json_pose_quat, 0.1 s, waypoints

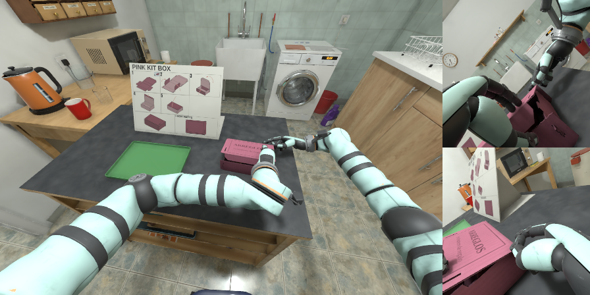R 611 -178 46, -47 81 -34, 88 44 -16, 0, tips 27 65 79, 24 92 102, 4 33 54. L 527 -123 80, 47 -8 -88, -86 16 -48, 42, tips 12 -12 104, 17 -67 106, 3 -67 105. Base. Head 2 31. Camera 210 2 470, 70 4 -71, 4 -100 -1
{"right": {"position": [0.611, -0.178, 0.046], "rotation": [0.521, -0.468, -0.671, -0.244], "gripper": 0.000, "thumb": [0.027, 0.065, 0.079], "index": [0.024, 0.092, 0.102], "middle": [0.004, 0.033, 0.054]}, "left": {"position": [0.527, -0.123, 0.080], "rotation": [0.161, -0.622, 0.743, -0.188], "gripper": 0.042, "thumb": [0.012, -0.012, 0.104], "index": [0.017, -0.067, 0.106], "middle": [0.003, -0.067, 0.105]}, "base": [0.000, 0.000, 0.000], "head": [0.041, 0.548]}

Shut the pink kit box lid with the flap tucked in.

{"right": {"position": [0.612, -0.178, 0.046], "thumb": [0.028, 0.065, 0.080], "index": [0.025, 0.091, 0.102], "middle": [0.004, 0.033, 0.055]}, "left": {"position": [0.523, -0.122, 0.059], "rotation": [0.160, -0.622, 0.743, -0.187], "gripper": 0.041, "thumb": [0.013, -0.011, 0.104], "index": [0.017, -0.065, 0.106]}, "head": [0.049, 0.548]}
